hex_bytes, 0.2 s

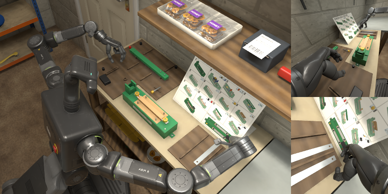R 389 1164 616, -4 99 -11, 25 12 96, 26, tips 16 18 106, 17 75 108, 6 44 74, -10 40 66, -22 39 60. L -163 1051 1129, 16 85 -50, -98 18 -1, 35, tips 15 -22 124, 23 -72 125, 6 -72 125, -10 -40 66, -22 -39 59. Base. Camera 2000, 0 77 63, 100 0 0

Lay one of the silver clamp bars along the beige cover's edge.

80380183D800800800B988008008008008008008008008008008008008008008008028047FE800800800A2F800800800800800800800800800800800800800800800800800800
